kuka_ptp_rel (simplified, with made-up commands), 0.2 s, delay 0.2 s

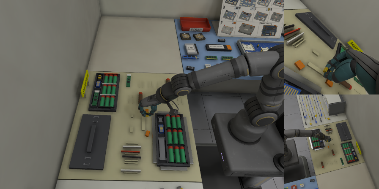R joints 1 5 1 111 -14 27 21, 518 -3 861, 0 0 -100, 98 -18 0, 8, tips 13 28 105, 20 49 105, 6 49 105. Torso joints 382. Base. Camera 566 480 1558, -3 -64 -76, -100 0 4

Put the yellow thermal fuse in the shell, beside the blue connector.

PTP_REL {A1 -0.02, A2 0.14, A3 -0.39, A4 1.91, A5 2.42, A6 -2.07, A7 -3.42}
GRIP(0.0)
